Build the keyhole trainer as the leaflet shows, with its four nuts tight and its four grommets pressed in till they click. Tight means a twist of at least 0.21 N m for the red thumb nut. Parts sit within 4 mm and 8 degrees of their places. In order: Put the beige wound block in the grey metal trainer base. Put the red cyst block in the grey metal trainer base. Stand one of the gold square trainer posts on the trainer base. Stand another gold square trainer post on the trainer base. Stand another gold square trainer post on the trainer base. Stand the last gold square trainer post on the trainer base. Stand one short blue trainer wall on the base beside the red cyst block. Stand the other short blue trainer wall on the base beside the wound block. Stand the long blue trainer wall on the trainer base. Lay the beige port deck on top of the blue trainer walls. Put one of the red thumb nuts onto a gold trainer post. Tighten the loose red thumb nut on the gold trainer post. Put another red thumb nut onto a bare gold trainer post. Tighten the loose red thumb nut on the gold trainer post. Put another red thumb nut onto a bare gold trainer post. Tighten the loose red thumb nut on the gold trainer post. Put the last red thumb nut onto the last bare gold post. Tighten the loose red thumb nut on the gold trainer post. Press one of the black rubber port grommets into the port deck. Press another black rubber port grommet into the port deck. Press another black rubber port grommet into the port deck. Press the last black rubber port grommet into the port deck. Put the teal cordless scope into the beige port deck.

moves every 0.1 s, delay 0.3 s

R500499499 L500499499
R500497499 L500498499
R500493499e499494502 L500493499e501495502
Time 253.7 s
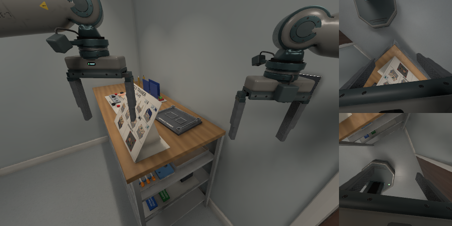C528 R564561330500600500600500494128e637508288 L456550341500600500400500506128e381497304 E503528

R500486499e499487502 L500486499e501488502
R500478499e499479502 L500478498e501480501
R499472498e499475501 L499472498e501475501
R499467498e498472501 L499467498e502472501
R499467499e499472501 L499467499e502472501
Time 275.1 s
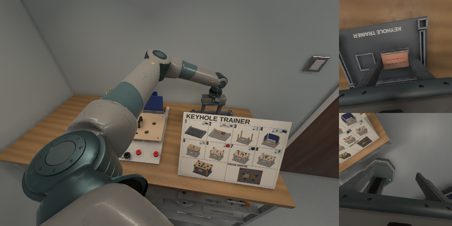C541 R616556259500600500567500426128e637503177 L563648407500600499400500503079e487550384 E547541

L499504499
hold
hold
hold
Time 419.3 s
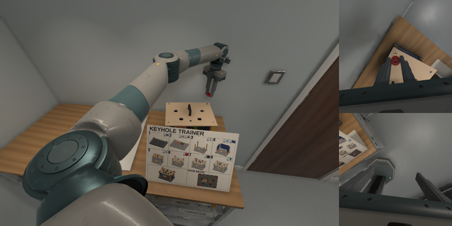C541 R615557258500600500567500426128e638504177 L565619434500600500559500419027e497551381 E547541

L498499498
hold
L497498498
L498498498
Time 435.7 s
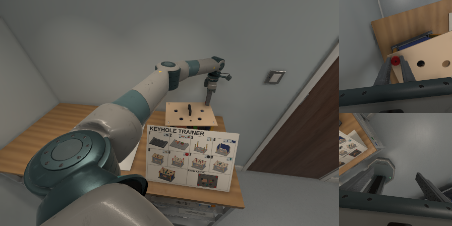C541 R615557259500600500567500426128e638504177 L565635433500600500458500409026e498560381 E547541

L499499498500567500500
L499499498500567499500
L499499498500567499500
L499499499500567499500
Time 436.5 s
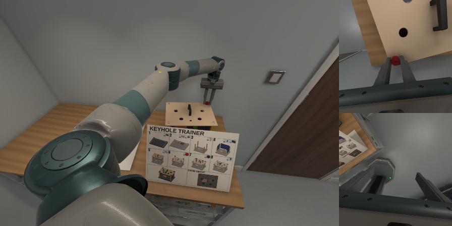C541 R615557259500600500567500426128e638504177 L565636433500600500406500533026e498560381 E547541

hold
hold
L498498499500497499500
L499498499500479499500
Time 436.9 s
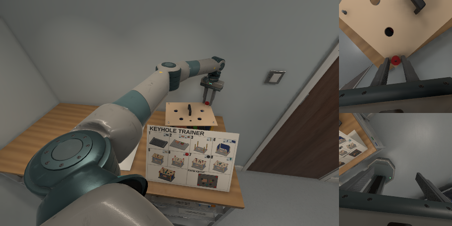C541 R615557259500600500567500426128e638504177 L565636433499600500421500561036e498560380 E547541

L499498499500459500500
L499499499500444500500
L499499498501437500500
L499499498501434500500
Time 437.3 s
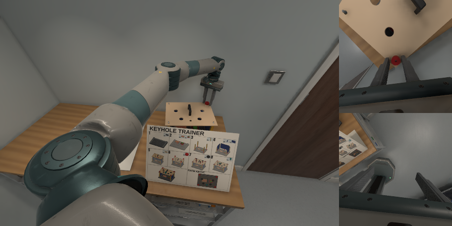C541 R615557259500600500567500426128e638504177 L565635433500600500415500553036e498560381 E547541

L499499498500433500500
L498499499500433500500
L499499499500433500500
L499499499500433500500
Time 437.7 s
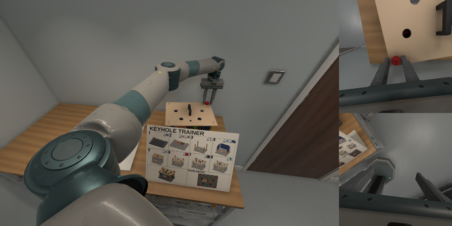C541 R615557259500600500567500426128e637504177 L565636433500600500401500487036e497560381 E547541

L499498498500433500500
L499498498500433500500
L499498498501433500500
L499499499501433500500e506498498
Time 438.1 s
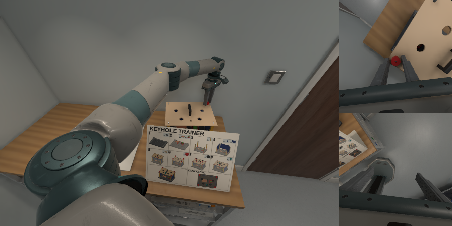C541 R615557259500600500567500426128e638504177 L565636434500600500436500423036e498561381 E547541

L499499499501436500500
L499499499500453500500
hold
L498499498500489500500
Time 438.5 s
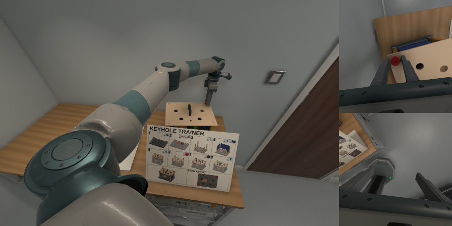C541 R615557259500600500567500426128e638504177 L565636433499600500504500400036e498560381 E547541

L498499498500496500463
hold
hold
hold
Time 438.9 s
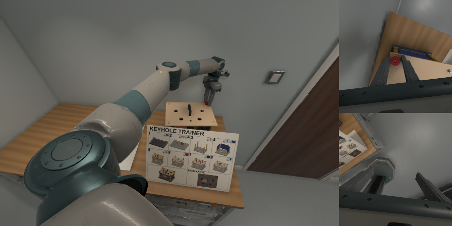C541 R615557259500600500567500426128e638505177 L565636433499600500536500407036e498560381 E547541

hold
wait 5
L499499498500521500500
L499499498500542500500
L499499498500558500500
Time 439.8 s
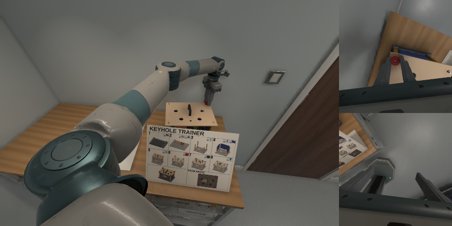C541 R615557259500600500567500426128e638505177 L565636433500600500536500407027e498560381 E547541

L499499499500564499500
L499499499500566499500
L499499499500567499500
L499499499500567499500
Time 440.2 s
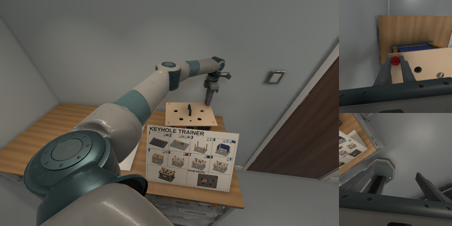C541 R615557259500600500567500426128e638505177 L565636433499600500485500401027e498560381 E547541

L499499499500567500500
L499499499500567500500
L499499498500567499500
L499499498500567499500
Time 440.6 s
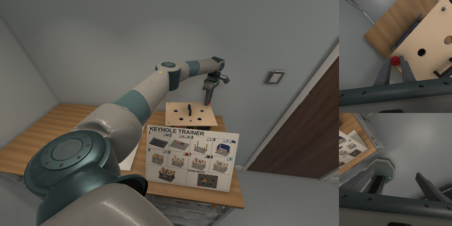C541 R615557259500600500567500426128e638505177 L565636433500600500422499437027e498560381 E547541

L499499498500568499500
L499499499500568500500
L500499499500564500500
L500499499500546500500
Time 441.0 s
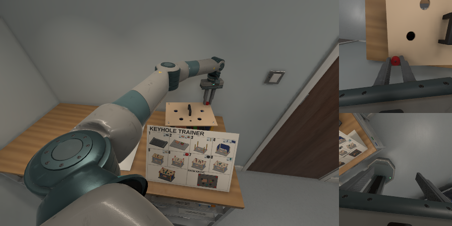C541 R615557259500600500567500426128e638505177 L565636433500600500400500507027e497560381 E547541

L500499498500527500510
L499499498500511499509
hold
hold
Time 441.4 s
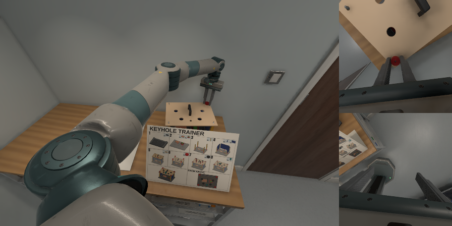C541 R616557259500600500567500426128e638505177 L565636433499600500419499559035e498560381 E547541

L499498499500497500500
L499498499500480500500
L499498498500460500500
L499499498500444500500
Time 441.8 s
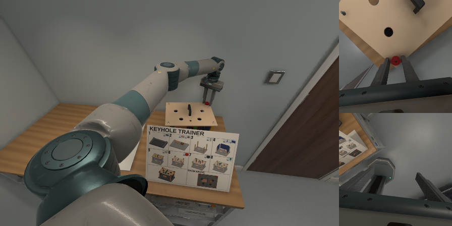C541 R615557259500600500567500426128e638505177 L565636433500600500421500561036e497561381 E547541

L499499499500436500500
L499499499500434500500
L499499499500433500500
L499499498500433500500
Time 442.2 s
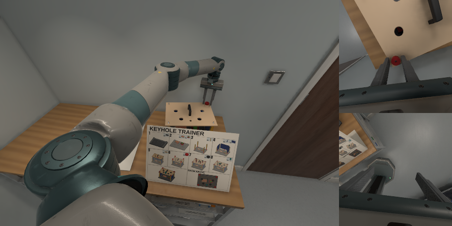C541 R615557259500600500567500426128e638505177 L565636433500600500401500515036e497561381 E547541

L499499498500433500500
L499499498500433500500
L499499499500433500500
L499499499500433500500
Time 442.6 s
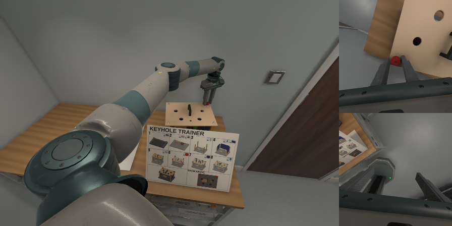C541 R615557259500600500567500426128e638505177 L565636433500600500417500444036e498561381 E547541

L499499499501433500500
L499498498501433500500e505498499
L498498498501436500500
L498498498500453500500
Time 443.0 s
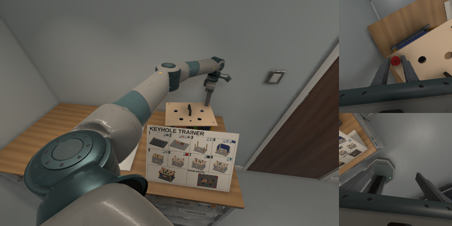C541 R615557259500600500567500426128e638505177 L565636433500600500477500403036e498561380 E547541

L498498498500473500500
L499499499
L499499499500496500464
hold
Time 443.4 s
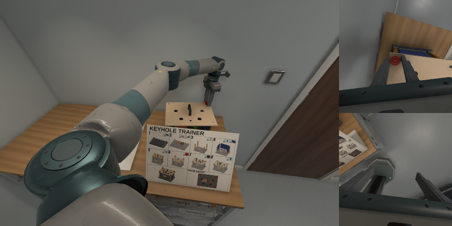C541 R615557259500600500567500426128e638504177 L565636433500600500533500406036e498560381 E547541

hold
hold
L499499498500504500500
L499499498500521500500
L499499498500541500500
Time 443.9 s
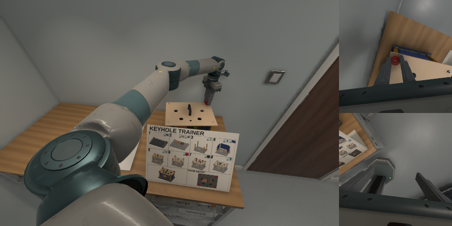C541 R615557259500600500567500426128e638504177 L565636433500600500536500407026e498560381 E547541

L499499498500556500500
L499499498500563499500
L499499499500566499500
L499499499500567500500
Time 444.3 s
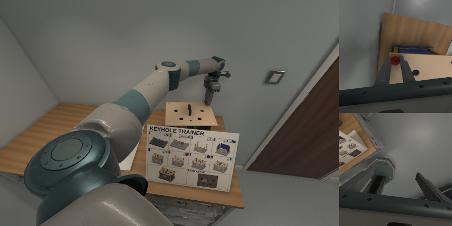C541 R615557259500600500567500426128e638504177 L565636433499600500502500400026e498560381 E547541

L499499499500567500500
L499499499500567500500
L499499499500567500500
L499499499500567500500
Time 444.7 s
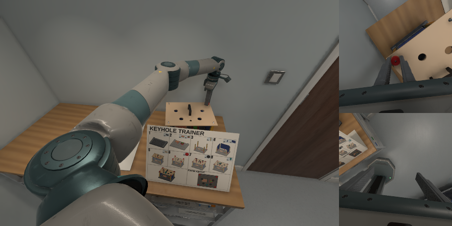C541 R615557259500600500567500426128e638504177 L565636433500600500435500424026e498560381 E547541

L499499498500567500500
L499499498500567500500
L499499498500568500500
L499499499500564500500
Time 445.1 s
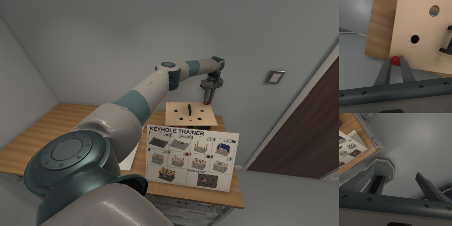C541 R615557259500600500567500426128e638504177 L565636433500600500401500488026e498560381 E547541

L499499499500547500500
L499499499500527500510
hold
hold
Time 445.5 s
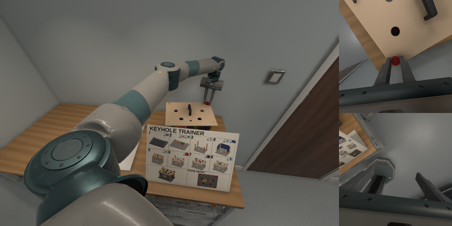C541 R615557259500600500567500426128e638504177 L565636433500600500416500554026e498560381 E547541

hold
L499498498500497500500
L499498498500479500500
L499498498500459499500
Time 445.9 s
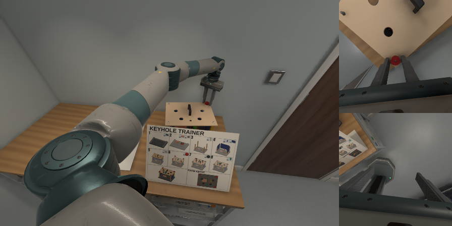C541 R615557259500600500567500426128e637504177 L565636433500600500422500562036e498560381 E547541

L499499498500444499500
L499499499500437500500
L499499499500434500500
L499499499500433500500
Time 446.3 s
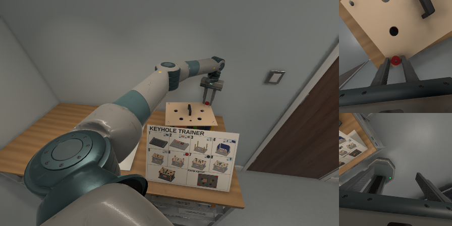C541 R615557259500600500567500426128e637504177 L565636433500600500405500532036e497560381 E547541

L499499498500433500500
L499499498500433500500
L499498498500433500500
L499499498500433500500
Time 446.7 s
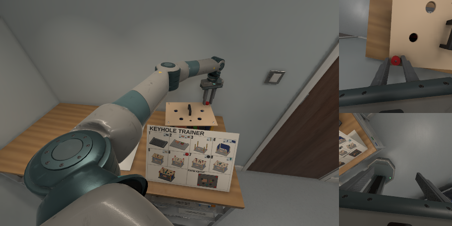C541 R615557259500600500567500426128e637504177 L565636433500600500408500460036e498560381 E547541

L499499499501433500500e506498498
L499499499501433500500
L499498499501432500500
L498498498500436500500
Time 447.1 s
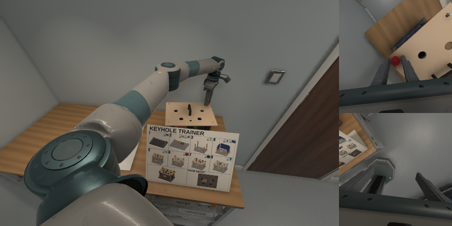C541 R615557259500600500567500426128e638504177 L565636433500600500459500409036e498561381 E547541

L498499498500453500500
hold
hold
L499499499500496500464
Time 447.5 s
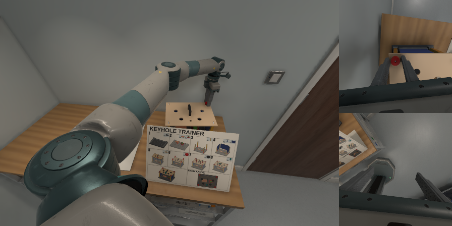C541 R615557259500600500567500426128e638505177 L565636433500600500527500404036e498560381 E547541

hold
hold
hold
hold
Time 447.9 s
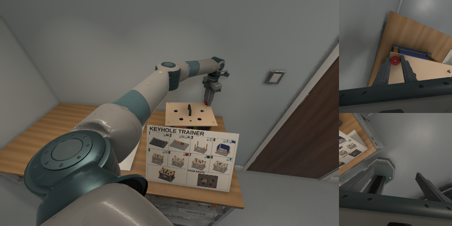C541 R615557259500600500567500426128e638505177 L565636433500600500536500407025e498560381 E547541

hold
L499498498500521499500
L499498498500542499500
L499498498500558499500
L499498498500564500500
L499498498500566500500
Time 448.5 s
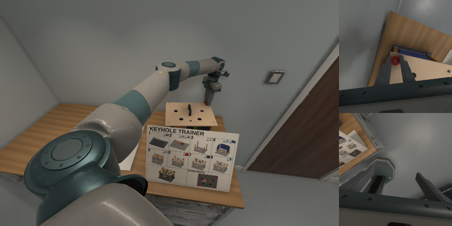C541 R615557259500600500567500426128e638505177 L565636433500600500526500404025e498560381 E547541

L499498498500567500500
L499498498500567500500
L499498499500567500500
L499498499500567500500
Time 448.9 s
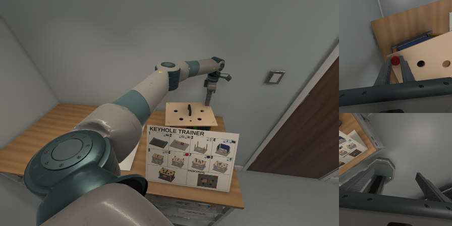C541 R615557258500600500567500426128e638505177 L565636433500600500458500409025e497560381 E547541

L499498499500567500500
L499498498500567500500
L499498498500567500500
L499498498500567500500
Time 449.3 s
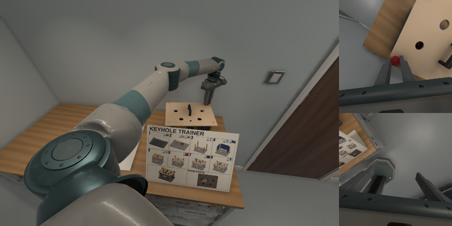C541 R615557258500600500567500426128e638505177 L565636433500600500408500461025e497560381 E547541

L499498498500564500500
L499498498500547500500
L499498499500527500511
hold
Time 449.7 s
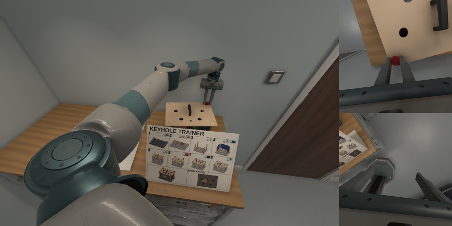C541 R615557258500600500567500426128e638505177 L565636433500600500406500533025e497561381 E547541

hold
L499499498
L499499498500497500500
L499499498500479500500
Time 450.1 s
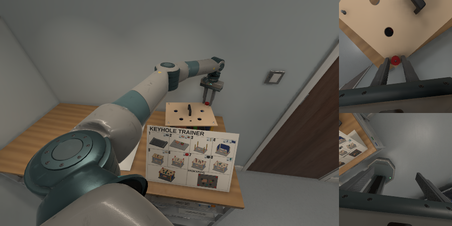C541 R615557259500600500567500426128e638505177 L565636433500600500421500561036e497561381 E547541

L499499499500460500500
L499499499500444500500
L499499498500437500500
L499499498500434500500
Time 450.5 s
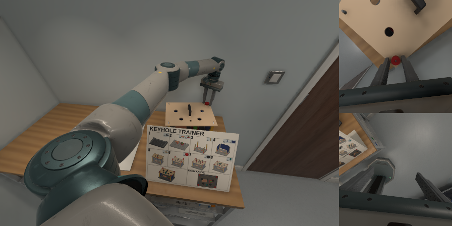C541 R615557259500600500567500426128e638505177 L565636433500600500415500553036e497561381 E547541

L499499498500433500500
L499499499500433500500
L499499499500433500500
L499499498501433500500
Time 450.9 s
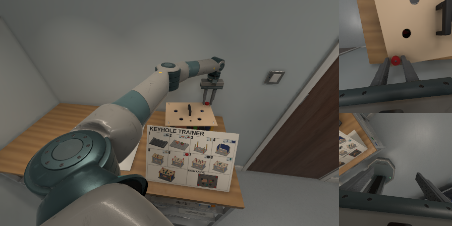C541 R615557259500600500567500426128e638505177 L565636433499600500401499487036e498561381 E547541

L499498498501433500500
L499498498501433500500
L498498499500433499500
L498499499500433499500e504498499
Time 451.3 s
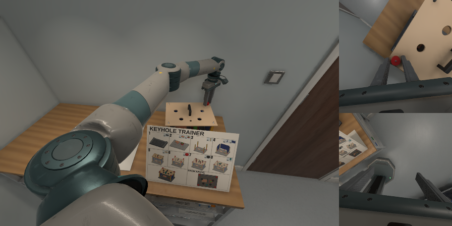C541 R615557259500600500567500426128e638505177 L565636433499600500436499423036e498561381 E547541

L498499499500436500500
L499499499500453500500
L499498498500473500500
L499499498
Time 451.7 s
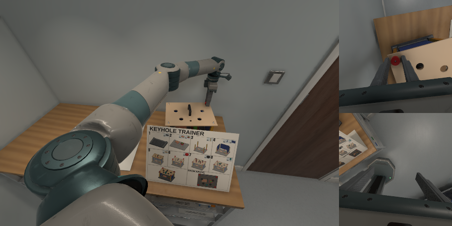C541 R615557259500600500567500426128e638505177 L565636433500600500504500400036e497560381 E547541

L499499498500496500464
hold
hold
hold
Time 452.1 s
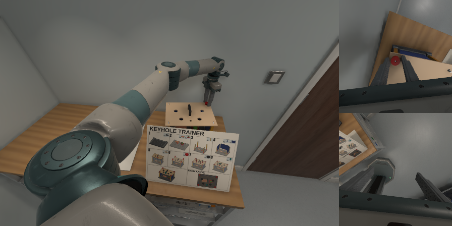C541 R615557259500600500567500426128e638505177 L565636433500600500536500407036e498560381 E547541

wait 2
L499499498500522500500
L499499499500544500500
L499499499500562500500
L499499499500569500500
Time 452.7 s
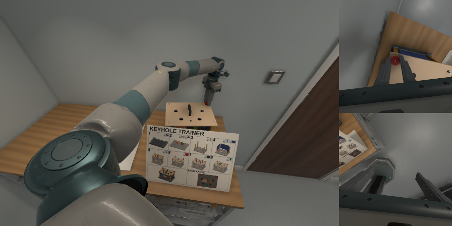C541 R615557259500600500567500426128e638505177 L565636433500600500535500406026e498560381 E547541

L499499498501571500500
L499499498501572500500
L499499498500572499500
L498499499500572500500
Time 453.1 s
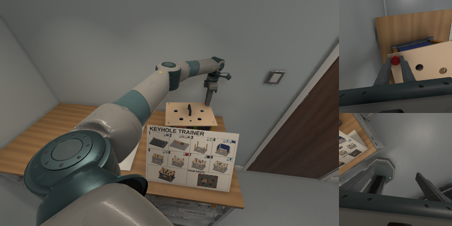C541 R615557259500600500567500426128e638505177 L565636433500600499472499404026e498560381 E547541

L498499499500572500500
L499499499500573500500
L499498499500574500500
L499498498500571500500
